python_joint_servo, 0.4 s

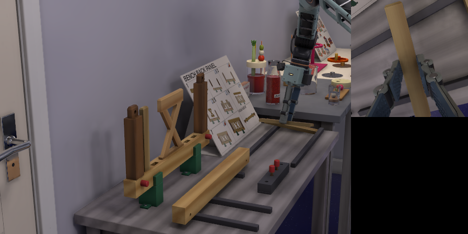R joints 32 60 -30 77 -133 -61 -69, 454 -402 847, 14 20 -97, -14 -97 -22, 27. Torso joints 383. Base. Camera -190 1494 1419, 48 -83 -28, -87 -50 -2
arm.servo_j([0.560, 1.051, -0.527, 1.336, -2.326, -1.067, -1.201])
arm.gripper.move(0.027)
torso.move(0.383)
base.move(0.000, 0.000, 0.000)

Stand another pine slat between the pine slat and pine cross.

arm.servo_j([0.591, 1.063, -0.501, 1.309, -2.293, -1.300, -1.014])
arm.gripper.move(0.000)
